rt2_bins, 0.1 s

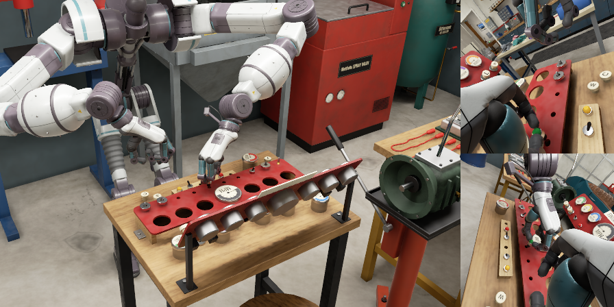R 664 -159 981, 0 0 -100, 42 91 0, 15, tips 24 33 133, 26 83 136, 9 54 93. L 711 15 897, 7 -9 -99, -61 78 -12, 4, tips 24 -39 134, 27 -72 136, 9 -56 80. Base. Camera 1916 -585 1806, -75 42 -51, 47 88 3

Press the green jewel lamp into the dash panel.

0 128 128 128 128 128 128 222 128 128 128 128 128 128 128 128 128 128 128 128 129 127 128 255 128 128 128 128 128 128 128 128 128 128 128 128
